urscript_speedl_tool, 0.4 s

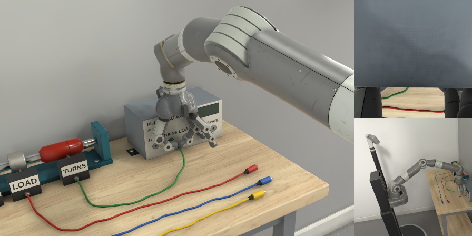R -29 585 1069, -1 100 2, 89 0 45, 0, tips 0 -12 159, 30 101 173, 0 10 161, -30 100 174. Camera 624, -2 42 91, 100 5 0

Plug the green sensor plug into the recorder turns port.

speedl(in_tool([0.006, 0.000, -0.001, 0.00, 0.00, 0.00]), a=5)
rq_move(255)
set_thumb([0.000, 0.010, -0.006])
set_index([0.000, -0.011, 0.004])
set_middle([0.000, -0.012, -0.012])
set_ring([0.000, -0.006, 0.003])
